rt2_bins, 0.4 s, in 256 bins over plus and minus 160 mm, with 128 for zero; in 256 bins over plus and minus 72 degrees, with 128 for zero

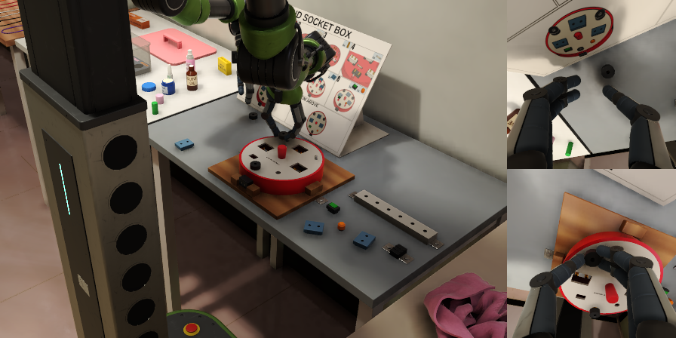R 412 59 74, 0 -2 -100, 44 -90 1, 15, tips 0 -17 145, 12 15 146, -12 16 146. L 486 296 67, 4 6 -100, -48 -87 -7, 32, tips 0 25 145, 12 -24 147, -12 -24 146. Base. Camera -493 -922 836, 53 65 -55, 77 -63 1

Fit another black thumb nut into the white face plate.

0 128 128 129 128 128 72 251 128 118 132 128 135 130 128 136 131 128 128 128 128 128 128 190 128 128 128 128 128 128 128 128 128 128 128 128
